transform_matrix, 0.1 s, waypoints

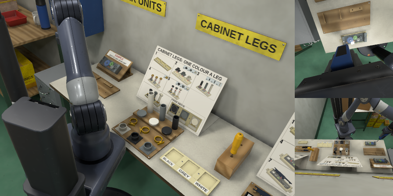R 462 345 218, 0 -1 -100, -31 -95 1, 42. Base. Camera -510 -396 877, 75 24 -62, 33 -94 4
matrix: 0.949 -0.315 -0.004 0.462 -0.315 -0.949 -0.009 0.345 -0.001 0.009 -1.000 0.218; gripper: 0.042
base: 0.000 0.000 0.000

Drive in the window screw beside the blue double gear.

matrix: 0.946 -0.324 -0.006 0.463 -0.324 -0.946 -0.012 0.346 -0.002 0.013 -1.000 0.219; gripper: 0.032
base: 0.000 -0.001 0.000
